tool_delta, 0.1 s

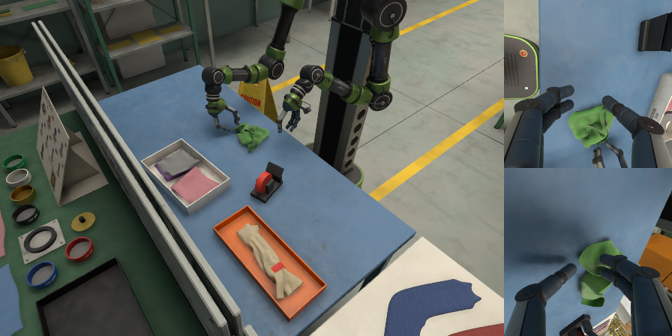R -122 906 1150, 53 84 -9, 75 -41 52, 33, tips 0 -25 145, 12 25 146, -12 25 146. L 112 837 1034, -23 95 -20, -72 -30 -62, 40, tips 0 29 145, 12 -28 147, -12 -28 146. Base. Camera 944, -2 72 69, 100 3 0

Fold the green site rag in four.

R504507513500500500495t500502500i500498499m500498499 L500500500500500500501t500499499i500500500m500500500
